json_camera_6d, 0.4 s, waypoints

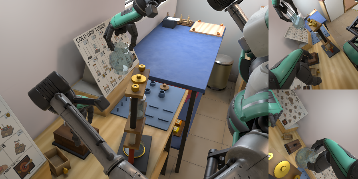R -42 -143 805, -4 73 68, -100 -7 1, 45, tips 15 17 124, 24 76 125, 6 76 125, -10 42 56, -22 42 51. L -138 111 666, -4 83 55, -20 53 -82, 50, tips 15 -2 124, 15 -91 125, 6 -43 75, -10 -40 66, -22 -39 59. Base. Camera 1565, 4 -83 -55
{"right": {"position": [-0.042, -0.143, 0.805], "rotation": [-0.059, 0.679, -0.732, -0.997, -0.072, 0.014], "gripper": 0.045, "thumb": [0.015, 0.017, 0.124], "index": [0.024, 0.076, 0.125], "middle": [0.006, 0.076, 0.125], "ring": [-0.010, 0.042, 0.056], "little": [-0.022, 0.042, 0.051]}, "left": {"position": [-0.138, 0.111, 0.666], "rotation": [0.979, 0.145, -0.144, -0.200, 0.532, -0.823], "gripper": 0.050, "thumb": [0.015, -0.002, 0.124], "index": [0.015, -0.091, 0.125], "middle": [0.006, -0.043, 0.075], "ring": [-0.010, -0.040, 0.066], "little": [-0.022, -0.039, 0.059]}, "base": [0.000, 0.000, 0.000]}

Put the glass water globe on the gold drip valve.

{"right": {"position": [0.011, -0.144, 0.753], "rotation": [-0.159, 0.666, -0.729, -0.987, -0.124, 0.102], "gripper": 0.030, "thumb": [0.017, 0.035, 0.120], "index": [0.023, 0.065, 0.123], "middle": [0.006, 0.067, 0.123], "ring": [-0.010, 0.042, 0.056], "little": [-0.021, 0.042, 0.051]}, "left": {"position": [-0.138, 0.111, 0.666], "rotation": [0.979, 0.145, -0.144, -0.200, 0.532, -0.823], "gripper": 0.051, "thumb": [0.015, -0.002, 0.124], "index": [0.015, -0.092, 0.125], "middle": [0.006, -0.043, 0.074], "ring": [-0.010, -0.041, 0.065], "little": [-0.021, -0.039, 0.059]}, "base": [0.000, 0.000, 0.000]}
